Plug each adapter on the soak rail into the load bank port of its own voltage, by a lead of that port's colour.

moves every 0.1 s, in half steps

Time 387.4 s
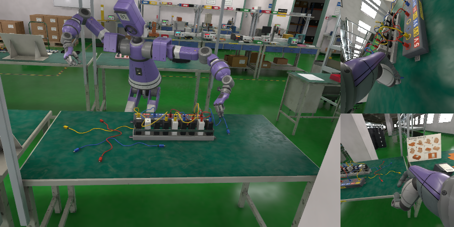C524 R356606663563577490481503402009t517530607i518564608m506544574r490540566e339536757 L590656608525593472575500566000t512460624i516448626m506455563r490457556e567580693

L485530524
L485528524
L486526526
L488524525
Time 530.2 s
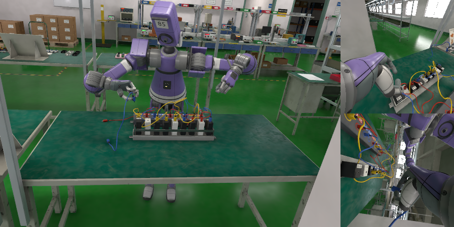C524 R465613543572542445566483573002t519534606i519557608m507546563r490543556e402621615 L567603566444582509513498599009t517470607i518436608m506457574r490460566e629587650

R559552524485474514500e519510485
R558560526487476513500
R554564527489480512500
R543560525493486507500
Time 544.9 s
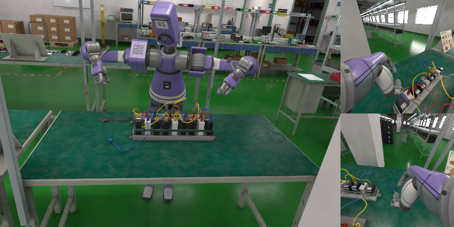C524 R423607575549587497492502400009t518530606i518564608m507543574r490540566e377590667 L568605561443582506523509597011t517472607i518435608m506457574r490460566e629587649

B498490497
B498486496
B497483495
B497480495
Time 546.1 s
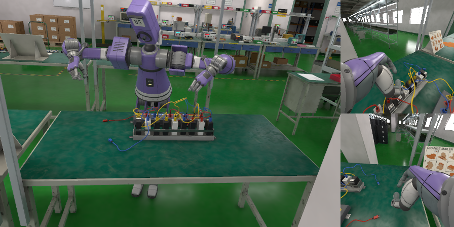C524 R385607588549587494486502401009t518530606i518564608m507543574r490540566e345591683 L529604566444582509529509595011t517472607i518435608m506457574r490460566e596587649

B494462490
B493463489
B493462489
B493461489
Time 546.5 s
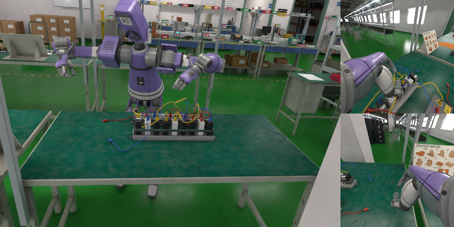C524 R366607596548587493482502402009t518530606i518564608m507543574r490540566e329591693 L509604569444582511532509594011t517472607i518435608m506457574r490460566e578587650

B494462489
B494463489
B494465490
B494465490
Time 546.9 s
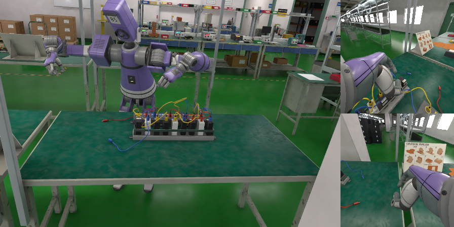C524 R347607605548587491479502402009t518530606i518564608m507543574r490540566e314591702 L490604573445582513535509593011t517472607i518435608m506457574r490460566e561587651

B494467491
B495468491
B495471492
B496473492
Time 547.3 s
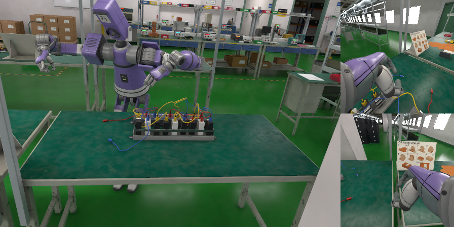C524 R331607613548587490476502403009t518530606i518564608m507543574r490540566e301591711 L473604576445582514538509592011t517472607i518435608m506457574r490460566e547587653

B496477493
B496480494
B497482495
B498485496
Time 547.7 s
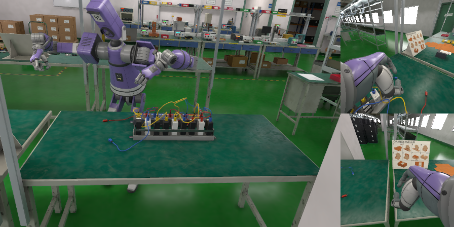C524 R321607618548587489475501403009t518530606i518564608m507543574r490540566e292591717 L462604579445582515540509591011t517472607i518435608m506457574r490460566e537587654

B498489497
B499492498
B499495499
hold
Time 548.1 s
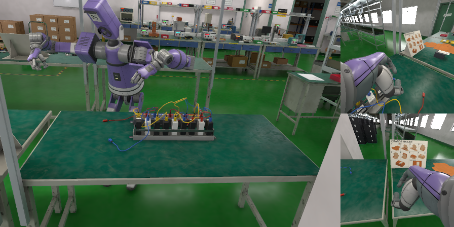C524 R317607620548587489474502403009t518530606i518564608m507543574r490540566e289591719 L457604581446582516540509591011t517472607i518435608m506457574r490460566e533587655

hold
hold
L501504490496504501500
L498510479491510501500
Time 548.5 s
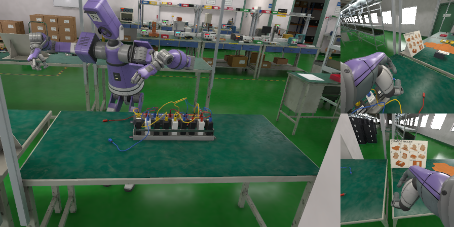C524 R317607620548587489474502403009t518530606i518564608m507543574r490540566e289590719 L458605580446583515541511590011t517472607i518435608m506457574r490460566e533586655

L494518466488516500500
L490528452484520498500
L483538437485522495500
L478546426487524492500
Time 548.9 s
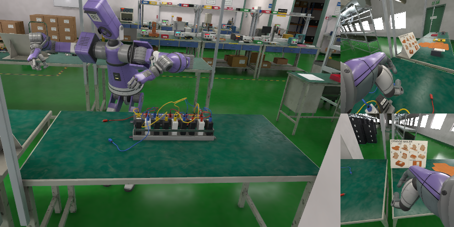C524 R317607620547587489474501403009t518530606i518564608m507543574r490540566e289590719 L455611569449585515554518582011t517472607i518435608m506457574r490460566e530583645

L474552424490522488500
L469558424491520487500
L466564427496520486500e439486411
L467566431500518486500
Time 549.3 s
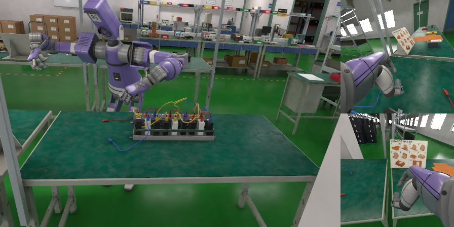C524 R317607620547587489474502403009t518530606i518564608m507543574r490540566e289591719 L449623553460590518569517570011t517472607i518435608m506457574r490460566e519579626

L468570433502516484500
L467576438502514484500
L468580444503512486500
L471586452503510486500
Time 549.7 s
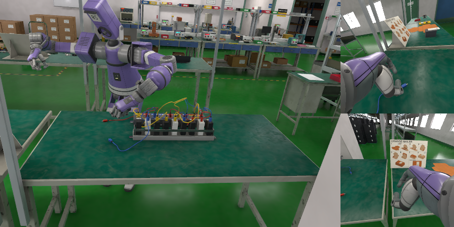C524 R317607620547587489474502403009t518530606i518564608m507543574r490540566e289590719 L443640540472593525578507562011t517472607i518435608m506457574r490460566e500584609

L475588462502506489500
L480584473502504492500e429562472
L487574487501504494500e447554485
L492560496
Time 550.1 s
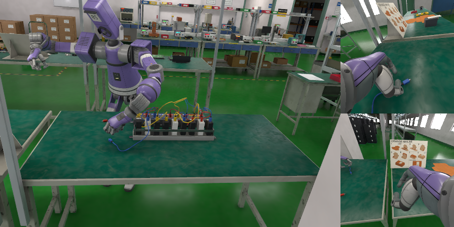C524 R317607620547587489474502403009t518530606i518564608m507543574r490540566e289590719 L438658534479594528581501558011t517472607i518435608m506457574r490460566e484596602

L494540499
L497524502
L499512503
hold
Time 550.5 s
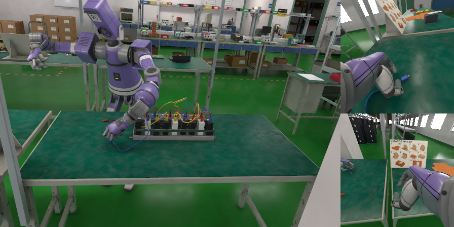C524 R317607620547587489474502403009t518530606i518564608m507543574r490540566e289591719 L437665534480594528581501558011t517472607i518435608m506457574r490460566e482600601

hold
hold
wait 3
L492512505502496499500
L484526513502494499500
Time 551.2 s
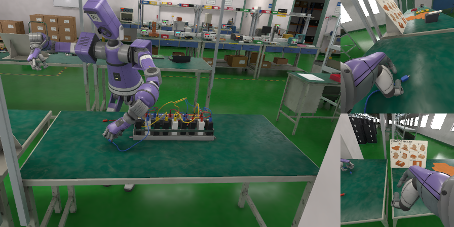C524 R317607620548587489474502403009t518530606i518564608m507543574r490540566e289591719 L436666535479594528581500559011t517472607i518435608m506457574r490460566e482600602

L484538515
L488540510499498498500
L493530504
L497516502
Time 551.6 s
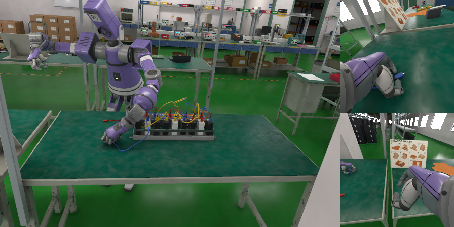C524 R317607620548587489474502403009t518530606i518564608m507543574r490540566e289591719 L434673537480594527579499561011t517472607i518435608m506457574r490460566e483603603

hold
hold
Lt500497500i500503500
Lt500495500i500505500
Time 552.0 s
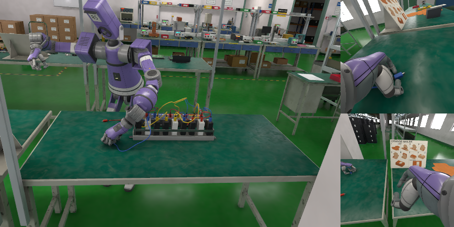C524 R317607620548587489474502403009t518530606i518564608m507543574r490540566e289591719 L434674537480594527579499561011t517471606i518435608m506457574r490460566e482604603

hold
Li501505500
Lt500498500i501505500
Li501505500
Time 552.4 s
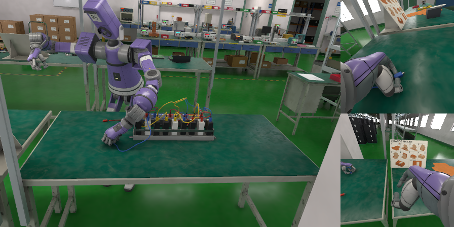C524 R317607620548587489474502403009t518530606i518564608m507543574r490540566e289591719 L434674537480594527579499561003t517467606i518441608m506457574r490460566e482604603

Lt500502500i500501500
Lt501495497i501506496m500500499r500500499
Lt501487493i502512492m500500497r500500497
Lt502482490i503516489
